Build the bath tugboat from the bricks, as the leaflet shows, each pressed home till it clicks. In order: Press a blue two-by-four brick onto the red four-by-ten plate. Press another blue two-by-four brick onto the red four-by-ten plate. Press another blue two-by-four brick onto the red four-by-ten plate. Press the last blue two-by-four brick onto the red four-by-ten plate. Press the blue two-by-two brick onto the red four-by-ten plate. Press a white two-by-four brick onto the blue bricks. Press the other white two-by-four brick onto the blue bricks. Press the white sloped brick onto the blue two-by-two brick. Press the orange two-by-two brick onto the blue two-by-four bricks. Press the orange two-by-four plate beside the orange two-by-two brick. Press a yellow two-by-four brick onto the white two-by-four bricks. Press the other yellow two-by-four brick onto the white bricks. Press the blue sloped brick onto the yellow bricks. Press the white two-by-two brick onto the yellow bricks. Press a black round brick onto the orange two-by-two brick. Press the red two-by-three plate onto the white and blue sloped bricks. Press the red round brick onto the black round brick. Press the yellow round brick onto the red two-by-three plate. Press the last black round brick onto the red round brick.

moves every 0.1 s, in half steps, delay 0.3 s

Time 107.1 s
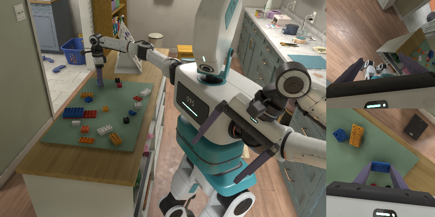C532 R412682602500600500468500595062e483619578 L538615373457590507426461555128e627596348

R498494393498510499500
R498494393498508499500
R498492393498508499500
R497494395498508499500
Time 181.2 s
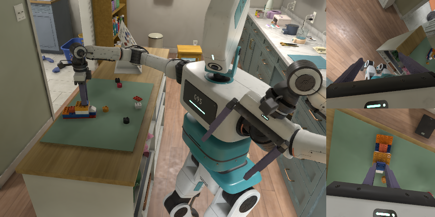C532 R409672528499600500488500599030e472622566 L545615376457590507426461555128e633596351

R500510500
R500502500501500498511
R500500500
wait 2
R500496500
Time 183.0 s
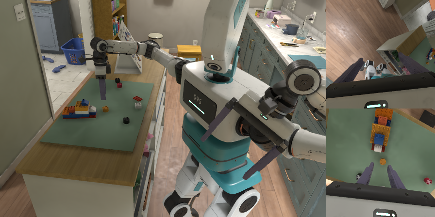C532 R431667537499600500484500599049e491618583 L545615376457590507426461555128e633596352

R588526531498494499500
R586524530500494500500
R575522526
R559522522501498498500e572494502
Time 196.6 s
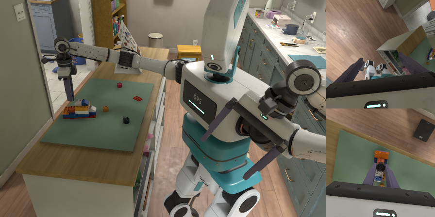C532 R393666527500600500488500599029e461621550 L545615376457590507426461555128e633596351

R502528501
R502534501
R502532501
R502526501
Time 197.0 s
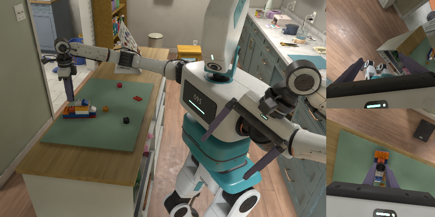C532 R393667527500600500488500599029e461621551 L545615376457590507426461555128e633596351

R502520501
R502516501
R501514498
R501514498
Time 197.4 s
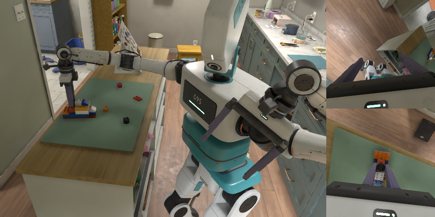C532 R394674527500600500488500599029e462624552 L545615376457590507426461555128e633596351

R500516500
R500520500
R500524500
R500524500
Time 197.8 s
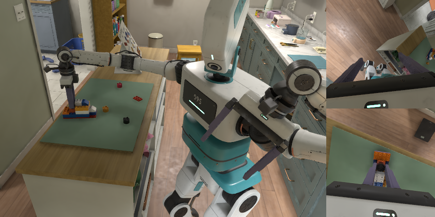C532 R394676527499600500488500599029e463625553 L545615376457590507426461555128e633596351

hold
hold
R500510500
R500502500499500497511
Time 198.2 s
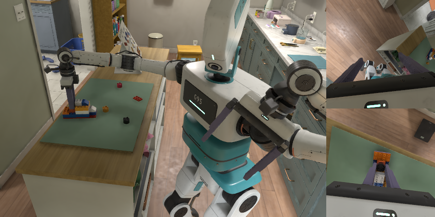C532 R394677527499600500488500599030e463626553 L545615376457590507426461555128e633596351

R500500500
hold
hold
hold
hold
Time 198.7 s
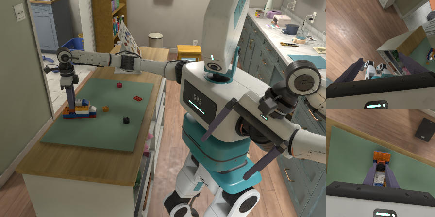C532 R394677527500600500488500599030e463625553 L545615376457590507426461555128e633596351

R501496498
R501478498
R500456500500500500508
R503430502
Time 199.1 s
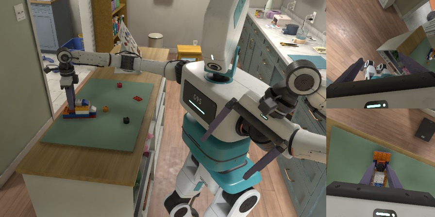C532 R394677527500600500488500599041e462625553 L545615376457590507426461555128e633596351

R512418507
R540442527502508501500e521480540
R570478546503518499500e549494580
R589508554499524497500e567502593
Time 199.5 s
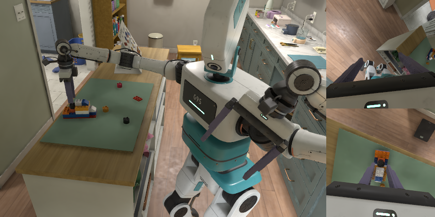C532 R395665527500600500488500599049e462622552 L545615376457590507426461555128e633596351

R591522554499526497500
R590526553499528497500
R590526553498530499500
R589526554498530499500
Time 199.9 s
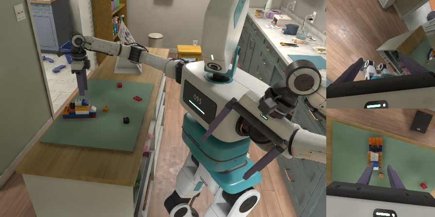C532 R407661535499600500499500600049e471620566 L545615376457590507426461555128e633596351

R589526554499528497500
R588526552499528497500
R588524552499528497500
R589524554501528498500
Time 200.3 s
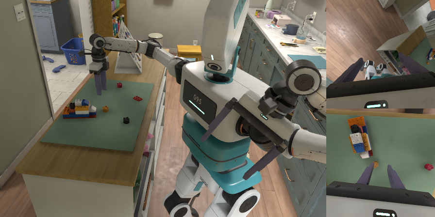C532 R429667548499600500524500597049e491618582 L545615376457590507426461555128e633596352

R587524553500528500500
R586524551498528499500e606482511
R584524550499528497500e601488504
R574522544501524498500e586494498
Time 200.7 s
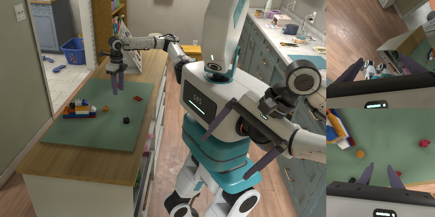C532 R449672560499600501544500590049e514612591 L545615376457590507426461555128e633596352

R562522537501520498500
R543520526500514500500
R525518516500508500500
R511510509
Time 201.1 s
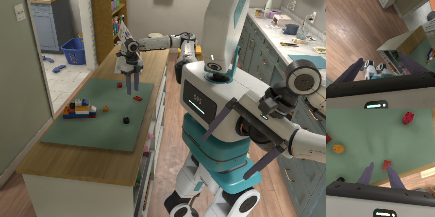C532 R466678570500600500561500579049e536609592 L545615376457590507426461555128e633596352

hold
hold
hold
hold
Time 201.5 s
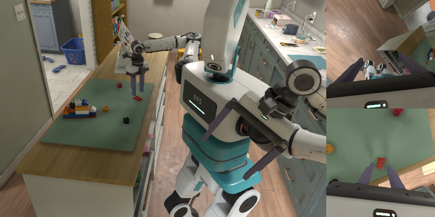C532 R471681574500600500565500576049e544608591 L545615376457590507426461555128e633596351

R500528500500502500497
R499552502
R500546500
R498528499
hold
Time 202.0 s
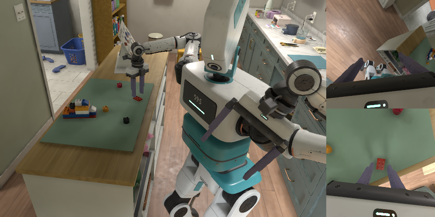C532 R471685574500600500566500575049e544608591 L545615376457590507426461555128e633596351

R500502500
R500500500500500500474
hold
hold
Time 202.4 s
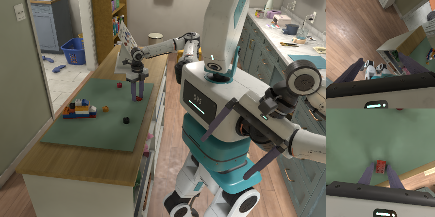C532 R471690574500600500566500576046e543608591 L545615376457590507426461555128e633596351

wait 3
R500480500
R497458498500498500500e498502499
R480442486500490500500e480504503
R458436472500484500500e455504507
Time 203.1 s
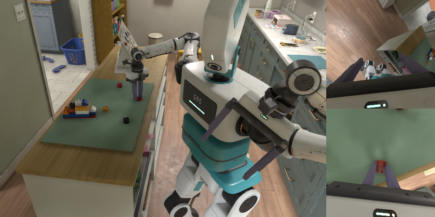C532 R471690574500600500566500576031e543608591 L545615376457590507426461555128e633596351

R440444459501478498500e424504508
R427458450501474498500e406506504
R420470446500472500500e398512498
R418476445498470499500e393520490
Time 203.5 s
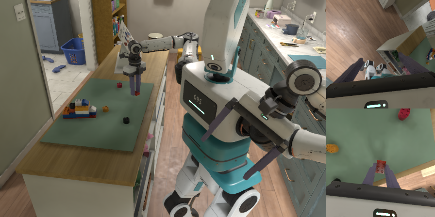C532 R467678571500600500560500580031e539609592 L545615376457590507426461555128e633596352

R417480444499470502500e395526482
R415484443501472503500
R417484444500472500500
R417482444500472500500
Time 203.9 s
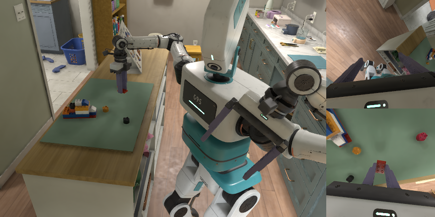C532 R450670559501600500542499591031e516611591 L545615376457590507426461555128e633596351

R417484444501472503500
R417484444501472503500
R419484443499472502500
R420488446499472502500
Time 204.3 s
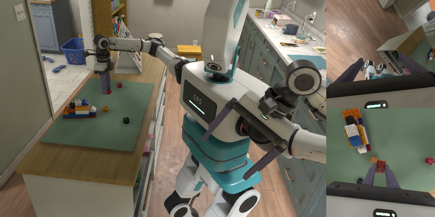C532 R433667548501600500524500597031e493617583 L545615376457590507426461555128e633596351

R430496454501476503500
R444504461501482503500
R463514477501488503500
R479520488501492503500
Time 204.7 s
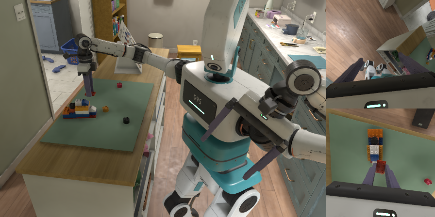C532 R415663535501600500502500600031e474622568 L545615376457590507426461555128e633596351

R493514496
R498504499
hold
hold
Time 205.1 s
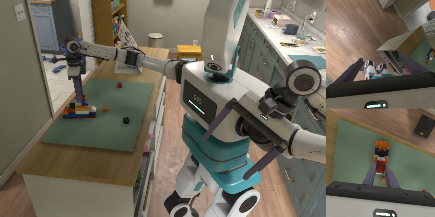C532 R404665528500600500490500599031e467623560 L545615376457590507426461555128e633596351

R499506502500498500500
R499512502
R500512500
R500510500
R500514500
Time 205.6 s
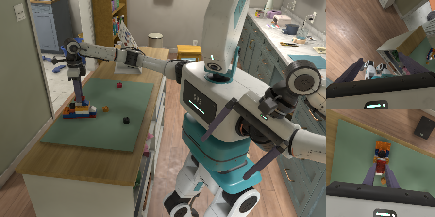C532 R404666528500600500489500599031e467623560 L545615376457590507426461555128e633596351

R500520500
R500526500
R502530501499500497500
R502526501
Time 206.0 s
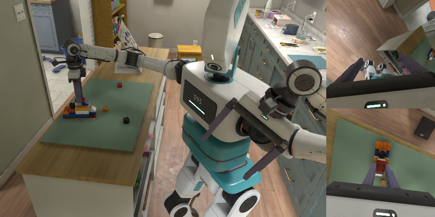C532 R404668528500600500488500599031e467624561 L545615376457590507426461555128e633596351

hold
hold
R500514500
R500502500500500496510
R500500500
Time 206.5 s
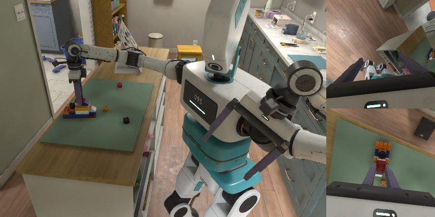C532 R404669528499600500488500599031e468624561 L545615376457590507426461555128e633596351

hold
R502500501500500500500
hold
hold
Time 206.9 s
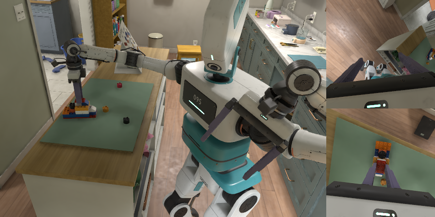C532 R403669528500600500488500599031e467624561 L545615376457590507426461555128e633596352

R498496499500500500508
R498478499
R503460504
R514458528500494500500
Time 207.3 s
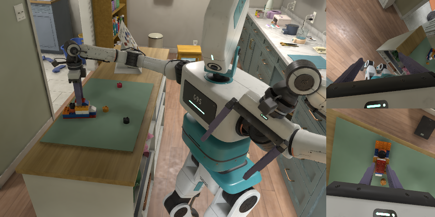C532 R404669528500600500488500599048e467624561 L545615376457590507426461555128e633596352

R525468558500490500500
R536492580500486500500
R542514592500480500500
R543524595498478499500
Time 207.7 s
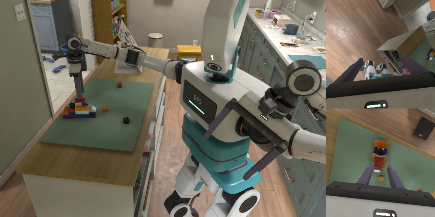C532 R405661532500600500485500599049e468622561 L545615376457590507426461555128e633596352

R543526595498478499500
R543526595500478500500
R543524595500478500500
R543524595500478500500
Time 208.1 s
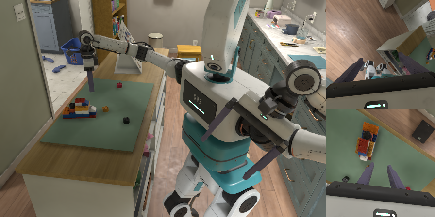C532 R414664553500600500471500596049e480621575 L545615376457590507426461555128e633596351

R543524595500480500500
R543524595500480500500e553488525
R543524595500478500500
R543524595502478501500
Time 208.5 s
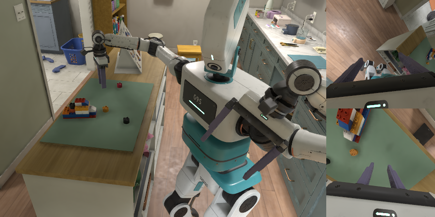C532 R424670574500600500455500589049e495616585 L545615376457590507426461555128e633596351

R541524594503478499500
R536522582500480500500
R531522568500484500500
R521520548502490501500
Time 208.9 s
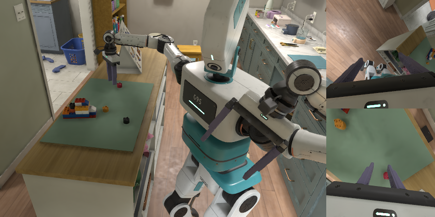C532 R434675595500600500441500581049e507613589 L545615376457590507426461555128e633596351

R511518529502494501500
R507510513
hold
hold
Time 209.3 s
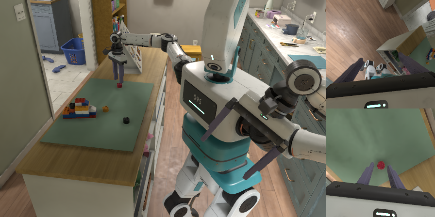C532 R440680608500600500433500574049e513612591 L545615376457590507426461555128e633596352

hold
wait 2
R500520500500500500497
R498538499
R498536499
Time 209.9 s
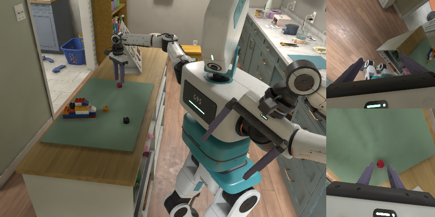C532 R440681609500600500432500573049e513612591 L545615376457590507426461555128e633596352

R500524500
R500512500
hold
hold
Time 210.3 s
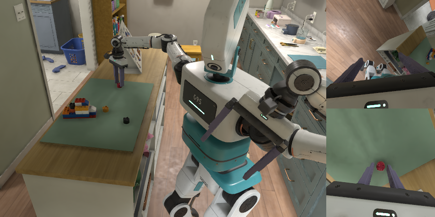C532 R440687609500600500432500573046e513612591 L545615376457590507426461555128e633596352

R502500501501500498474
hold
hold
hold
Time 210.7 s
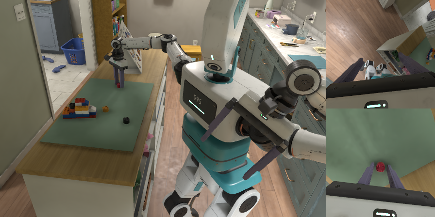C532 R440688609500600500432500573046e512612591 L545615376457590507426461555128e633596352

hold
hold
hold
hold
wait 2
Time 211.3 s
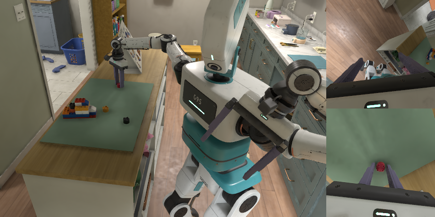C532 R440688609500600501432500573032e512612591 L545615376457590507426461555128e633596352

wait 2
R498480499
R496458495500502500500e504504500
R488440477500506500500
R475434454498510499500
R464444434498516499500
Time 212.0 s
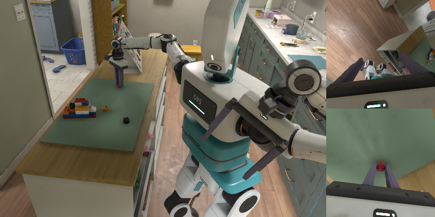C532 R440686609500600500432500573029e512612591 L545615376457590507426461555128e633596352

R456460420500518500500
R451472415500518500500
R451480413500518500500
R451484413500518500500
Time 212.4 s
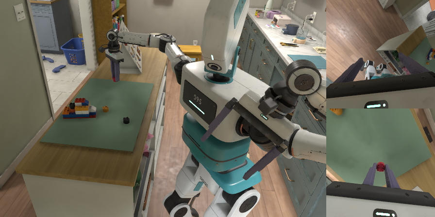C532 R436674602500600500437500577029e509613590 L545615376457590507426461555128e633596352

R451484413500518500500
R449484412500520500500
R449486412500520500500
R450486410500518500500
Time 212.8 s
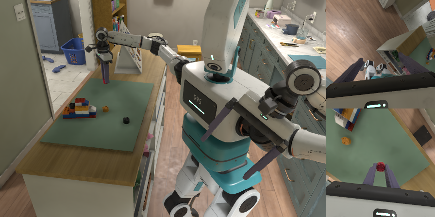C532 R425668583500600500448500586029e497616586 L545615376457590507426461555128e633596352

R450484410500518500500e433510448
R451484413500518500500e437502444
R451484413500518500500
R451486413500518500500
